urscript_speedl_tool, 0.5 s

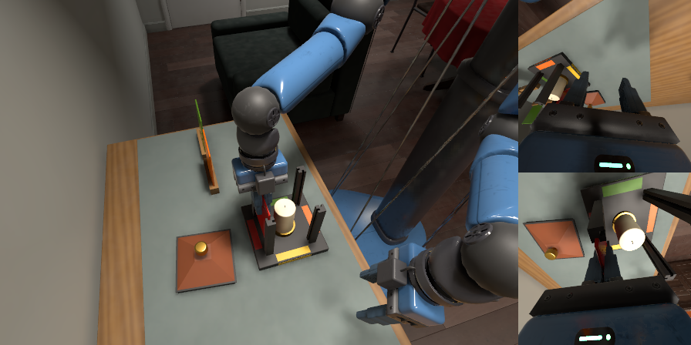R 6 515 325, 5 98 -17, 96 0 28, 8. L 181 499 140, -33 94 10, -29 0 -96, 56. Base. Camera 661, 0 78 63, 100 0 0

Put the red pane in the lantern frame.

speedl(in_tool([0.005, 0.000, 0.035, 0.00, 0.02, 0.00]), a=5) # right
rq_move(198) # right
speedl(in_tool([0.000, 0.000, 0.000, 0.00, 0.00, 0.00]), a=5) # left
rq_move(103) # left
set_base([0.000, 0.000, 0.000])
